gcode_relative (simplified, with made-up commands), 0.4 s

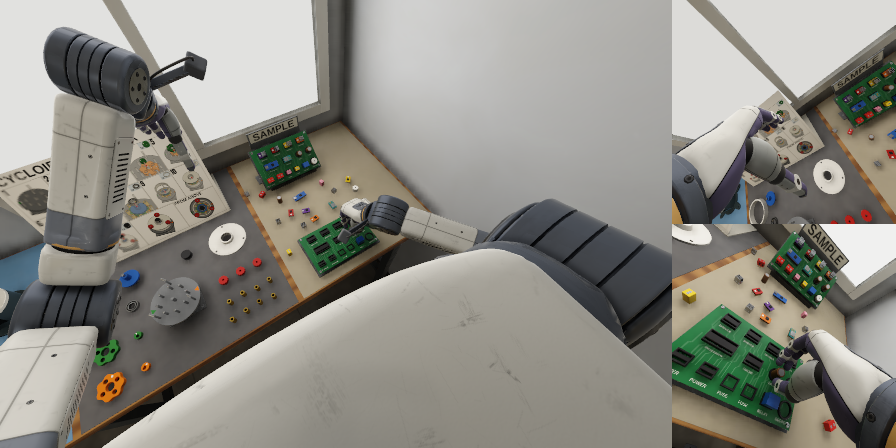R 400 -274 43, 0 0 -100, 100 -1 0, 19, tips 15 30 124, 23 64 125, 6 64 125, -10 41 58, -22 41 53. L 610 18 335, 0 0 -100, -100 0 0, 96, tips 15 12 123, 21 -106 124, 4 -106 125, -13 -107 122, -28 -104 102. Base. Camera 107 -36 690, 44 -27 -86, -53 -85 0

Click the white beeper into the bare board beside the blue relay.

T1 G91 G1 X-0.3 Y0.1 Z6.8 A0.0 B0.0 C0.0 S21.3
T1 M100 (middle) 1.0 1.0 0.2
T1 M100 (ring) 0.0 -0.1 4.3
T1 M100 (little) 1.0 -1.6 3.7
